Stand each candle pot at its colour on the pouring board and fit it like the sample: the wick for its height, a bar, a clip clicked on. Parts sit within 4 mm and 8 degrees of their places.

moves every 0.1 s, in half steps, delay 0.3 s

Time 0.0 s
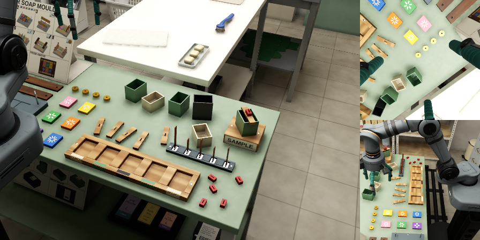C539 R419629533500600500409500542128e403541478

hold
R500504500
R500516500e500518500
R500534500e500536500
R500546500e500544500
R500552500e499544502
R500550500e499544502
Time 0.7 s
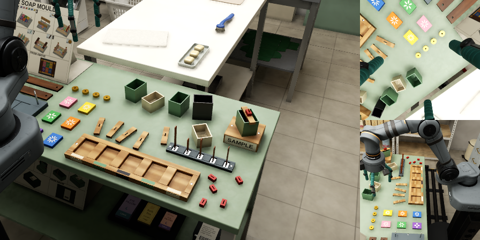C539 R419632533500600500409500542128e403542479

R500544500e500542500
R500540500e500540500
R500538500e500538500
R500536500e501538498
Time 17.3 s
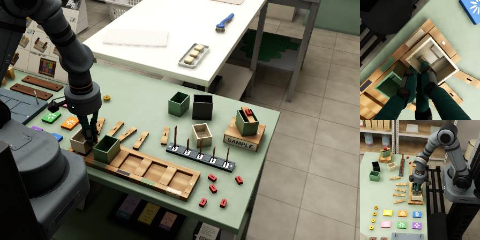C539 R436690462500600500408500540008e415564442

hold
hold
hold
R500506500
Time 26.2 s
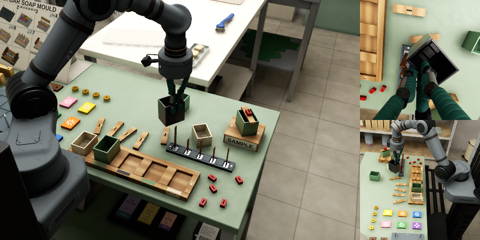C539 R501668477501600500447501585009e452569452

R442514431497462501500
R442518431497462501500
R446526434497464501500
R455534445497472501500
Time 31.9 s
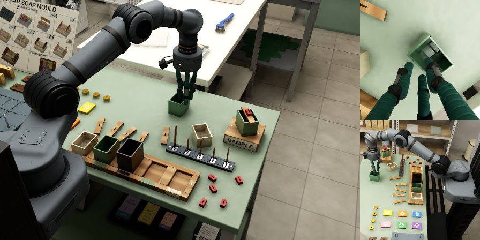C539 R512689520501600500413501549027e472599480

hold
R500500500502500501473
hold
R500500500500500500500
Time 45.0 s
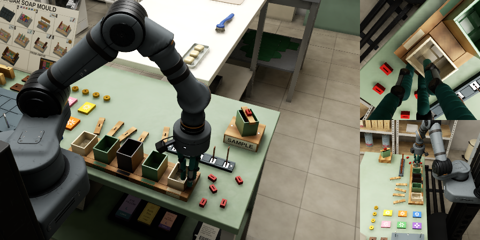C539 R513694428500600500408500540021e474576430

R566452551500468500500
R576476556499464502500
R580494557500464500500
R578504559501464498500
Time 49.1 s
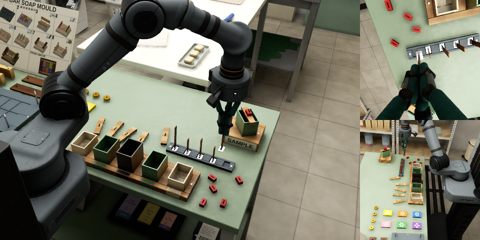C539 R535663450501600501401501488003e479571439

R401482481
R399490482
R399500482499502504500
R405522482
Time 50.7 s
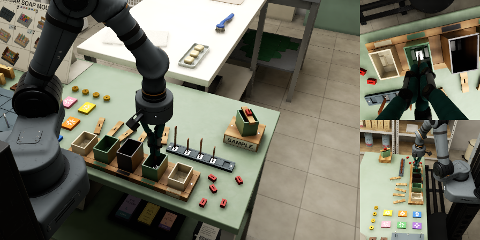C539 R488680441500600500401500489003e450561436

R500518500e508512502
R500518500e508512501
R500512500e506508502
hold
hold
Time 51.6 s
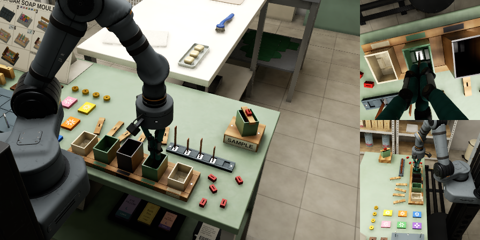C539 R488684441500600500401500489003e452563436

R500496500
R500478500
R504458501
R519440506
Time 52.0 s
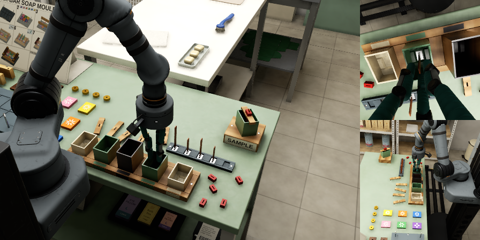C539 R488684441500600500401500489018e452563436

R540434513500498500503
R568454524499500502503
R588480528
R597500531
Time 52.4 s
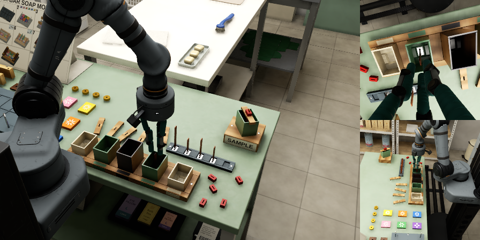C539 R490675441501600500401501489018e447560436

R597508531
R593514530503500499500
R593520532
R587536530
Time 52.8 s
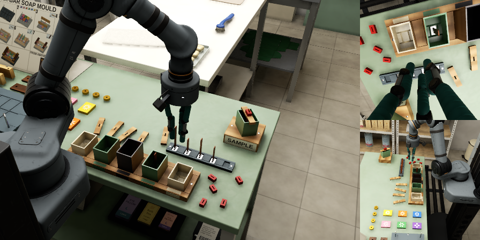C539 R508669447500600499401499489021e459563439

R576548525
R549550516
R525544508
R508524502
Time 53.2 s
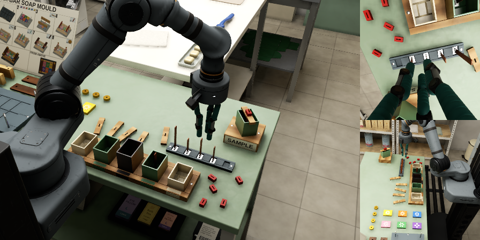C539 R527673454499600499401499489021e477572443

R502508501
hold
hold
R500516500
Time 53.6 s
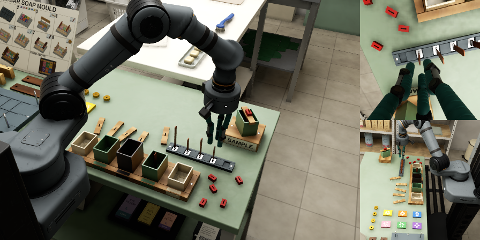C539 R534682456500600500401500489021e485579444

R500532500500498500500
R500536500
R501532498e505522504
R499520497
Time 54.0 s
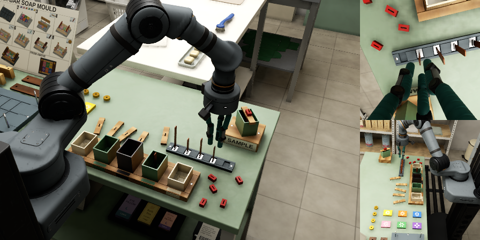C539 R534684456500600500401500489021e486580445

hold
hold
R501500503500500500479
hold
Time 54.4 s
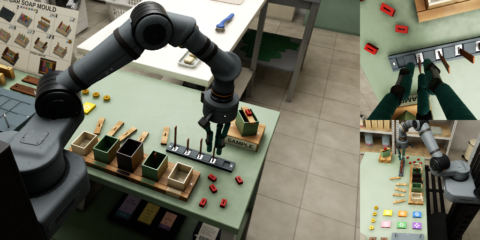C539 R534690456500600500401500488021e487583445

R500500500
hold
hold
hold
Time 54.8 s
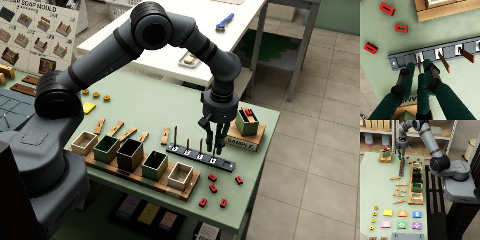C539 R534690456500600500401500488018e487583445

hold
hold
R500496500
R498474499
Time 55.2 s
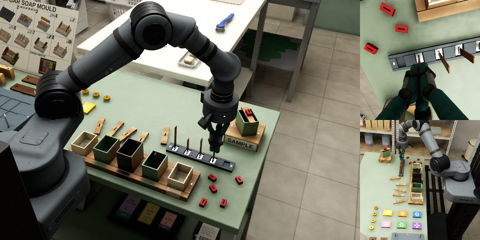C539 R534690456500600500401500488003e487583445

R492452493
R473438474
R450438454
R431458440
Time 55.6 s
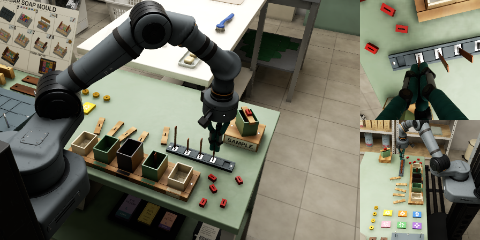C539 R534688456500600500401500488003e486582445

R422480431
R416496427
R422508431
R446530453497502501500
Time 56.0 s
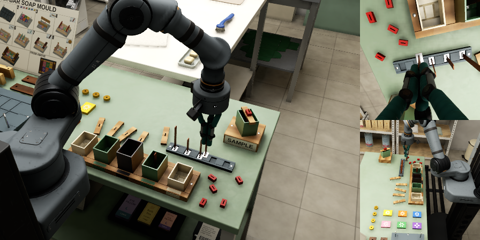C539 R524676447501600501401501488003e474571439

R472550476
R492542493
R499522497
R499506497
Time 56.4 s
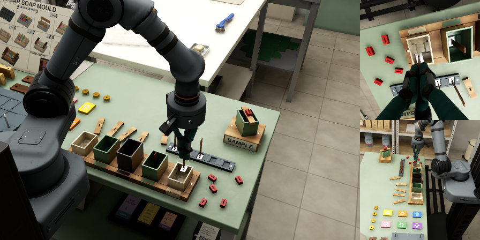C539 R509678433501600501401501488003e464565433

hold
hold
hold
R500508500
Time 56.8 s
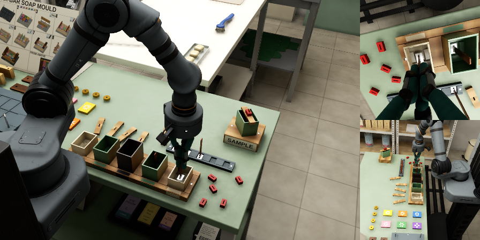C539 R507684432500600500401500489003e466567432

R500514500
R500518500
R500518500
R500512500
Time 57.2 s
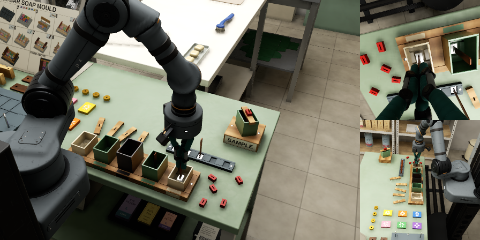C539 R507684432500600500401500489003e467568432

hold
hold
R500500500499500502512
hold
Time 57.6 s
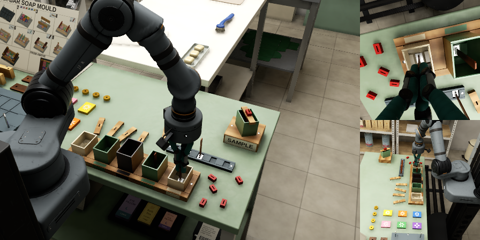C539 R507688432500600500401500489003e469569432

hold
hold
hold
hold
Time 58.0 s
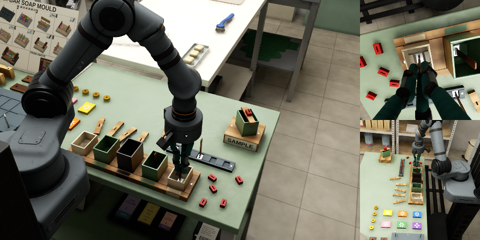C539 R507688432500600500401500489013e469569433

R500488500
R500468500
R508450513500500500503
R522440536
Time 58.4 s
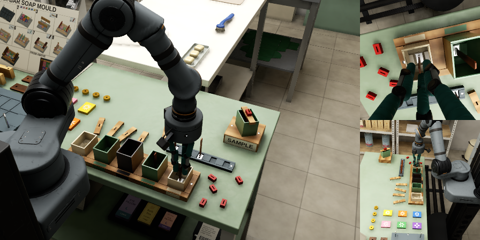C539 R507688432500600500401500489018e469569432

R535448560
R544470577
R550492586
R552506586e537534541
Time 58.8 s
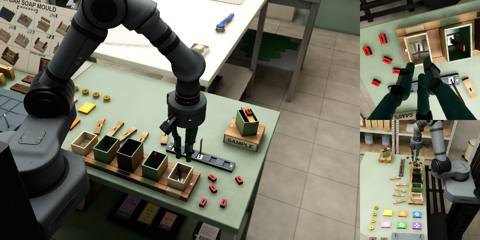C539 R511676438500600500401500489021e465565434

R544514573503500499500e533536536
R530522552
R514520528
R507510511
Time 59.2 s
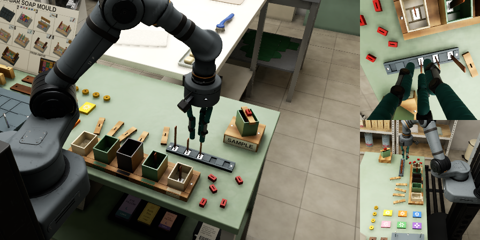C539 R521675455499600499401499489021e471570443

hold
hold
hold
R500516500
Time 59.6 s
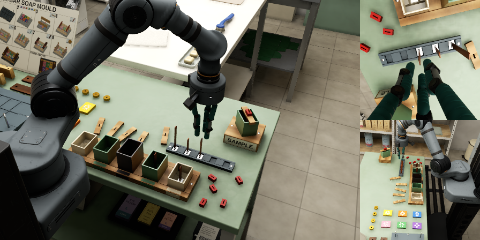C539 R524678461500600500401500489021e475574447

R500532500500498500500
R498538499
R500532500
R500518500
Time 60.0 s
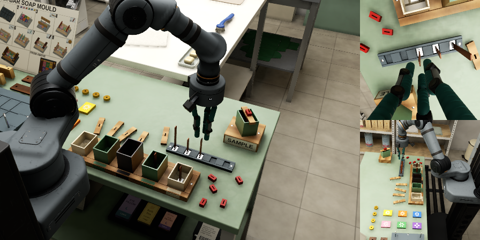C539 R524681461500600500401500488021e476576447

R500506500
hold
R500500500500500500479
hold
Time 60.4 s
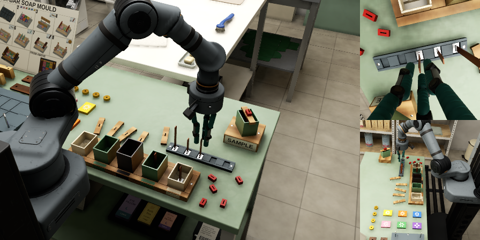C539 R524686461500600500401500488021e478578447

hold
hold
hold
hold
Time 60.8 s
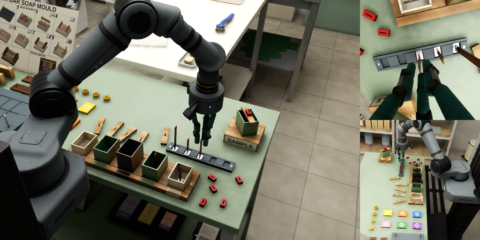C539 R524686461500600500401500488014e478578447

hold
hold
R500496500
R498474499
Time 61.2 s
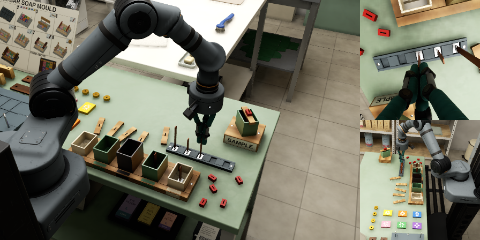C539 R524686461500600500401500488003e478578447

R496448499
R484422499
R466408500
R444412499
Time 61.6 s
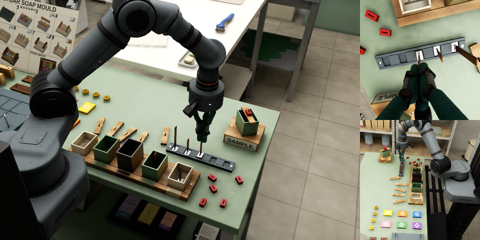C539 R524682461500600500401500488003e477577447

R425428497499500502500
R409446496
R396462496
R392476497
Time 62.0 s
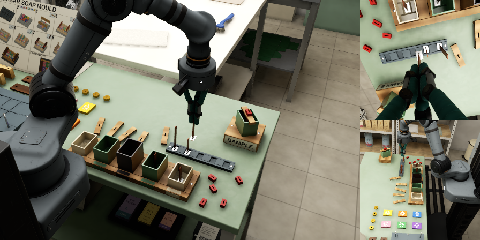C539 R515663460501600501401501488003e465566444

R390488496
R391496494
R389500493
R388500495499502502500
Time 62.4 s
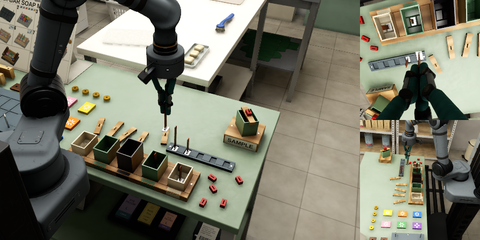C539 R493655460501600501401501488003e444558441

R388502495
R394514497
R404532496
R435564498
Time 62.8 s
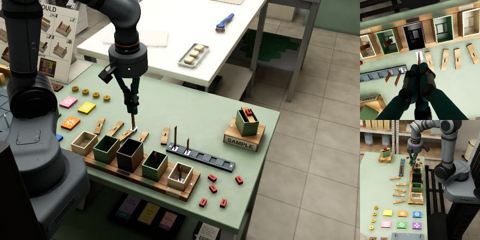C539 R468655458502600501401502489003e423554435

R465590499e521514526
R485588499e534520532
R493570496
R500542500
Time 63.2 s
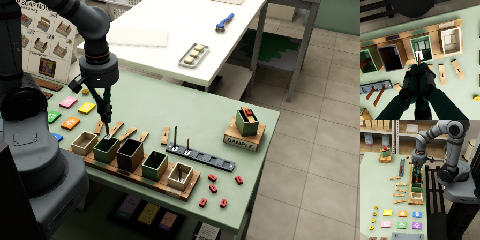C539 R451666458501600500401501489003e412553432

R502520501
Re497508495
R500500500
hold
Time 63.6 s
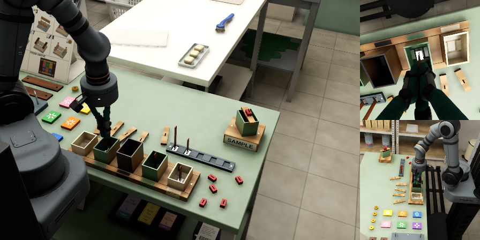C539 R449679458500600501401500489003e420558439

hold
hold
hold
R498506499
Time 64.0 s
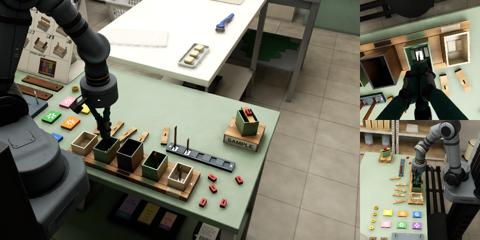C539 R449679458500600501401501489003e419558438

R500514500497498501500
R500520500
R502520501
R500512500
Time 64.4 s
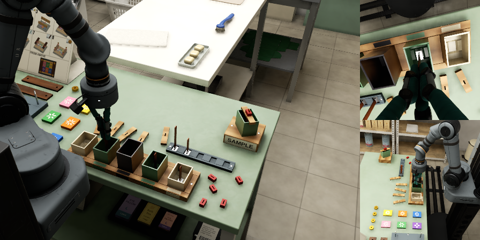C539 R449680458500600500401500489003e419559438

hold
hold
R500502500500500500512
hold
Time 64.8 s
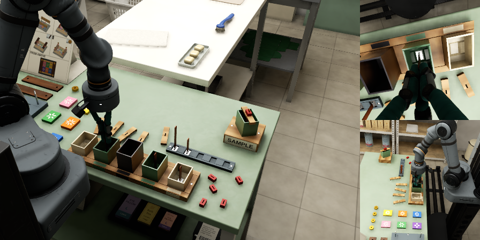C539 R449684458500600500401500488003e422560440

hold
hold
hold
hold
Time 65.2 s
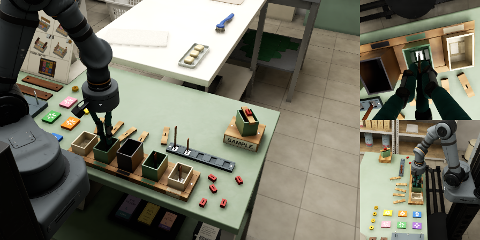C539 R449684458500600500401500488018e423560441

R500486500
R500464500
R508444502500500500503
R522432505500500500500
R551444512
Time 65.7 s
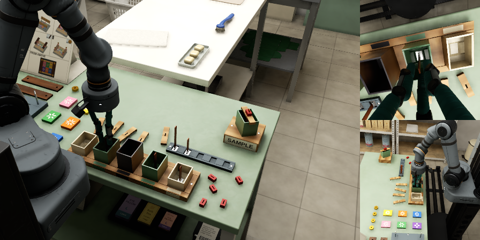C539 R449683458500600500401500488018e422560440

R582476518
R600498522
R606504524500502500500
R604504523
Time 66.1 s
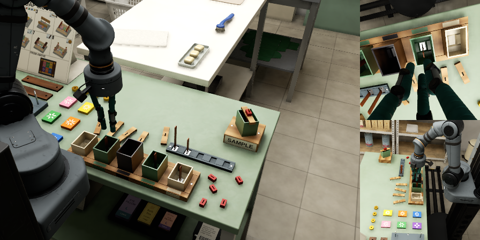C539 R455670459501600500401501488021e417556436

R602504522
R604506523
R604508523e579536523
R589512518503502499500
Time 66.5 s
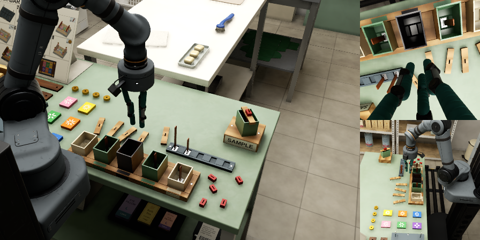C539 R480670465499600499401499489021e440562445

R563516514
R537514508
R515506505
hold
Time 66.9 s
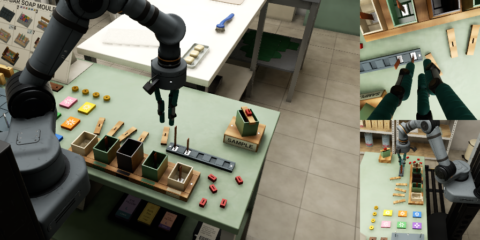C539 R499671469499600499401499490021e453568449

hold
hold
R500508500500498500500
R498516499501496498500
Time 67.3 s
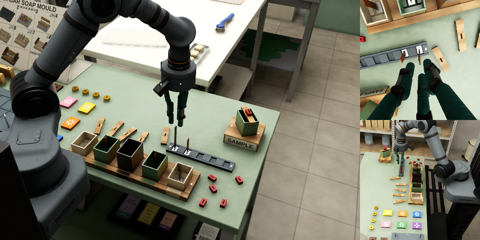C539 R504673470500600500401500490021e457570450

R498522499
R498524499
R500526500
R500524500
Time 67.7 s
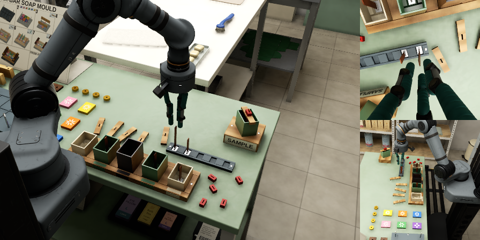C539 R503675470500600500401500488021e457570450

R500514500
hold
hold
R501500498500500500479
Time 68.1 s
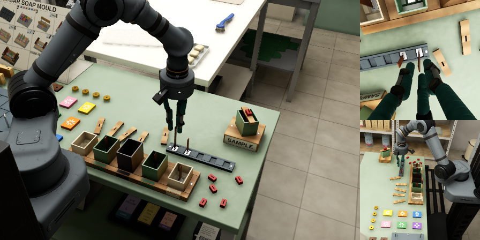C539 R503681470501600500401501488021e458573451

hold
hold
hold
hold
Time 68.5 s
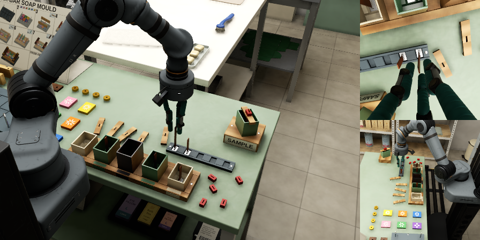C539 R503681470501600500401501488020e459573451

hold
hold
hold
R500496500
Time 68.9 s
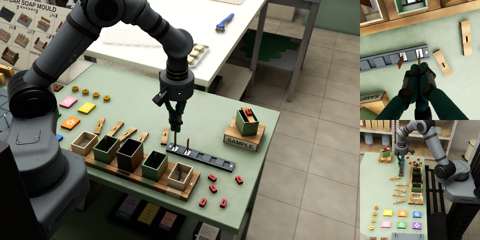C539 R503681469501600500401501488003e459573451

R500476500
R498450499
R487422494
R475406488
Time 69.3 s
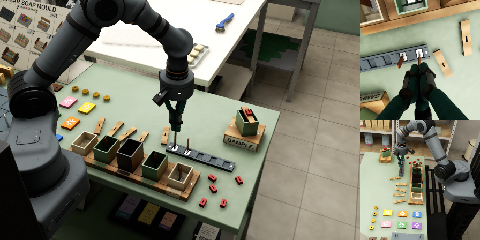C539 R503680469501600500401501488003e458573451

R454414474
R435432462
R419458451
R408480445497502503500
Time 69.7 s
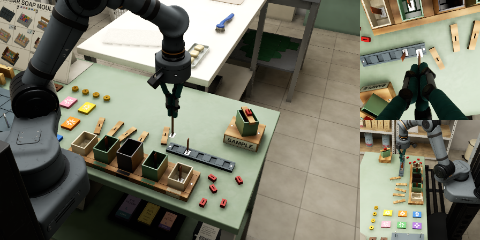C539 R498660466502600501401502488003e447562445

R405496444
R408508447
R435546462
R461582477
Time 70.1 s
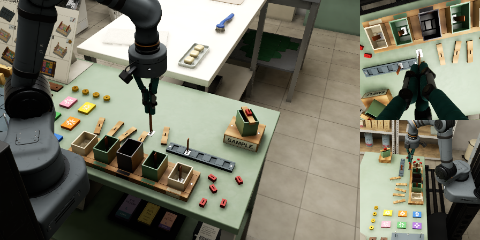C539 R481654457502600501401502489003e432557439

R484588491
R494570498
R497542497e520516504
R499518497
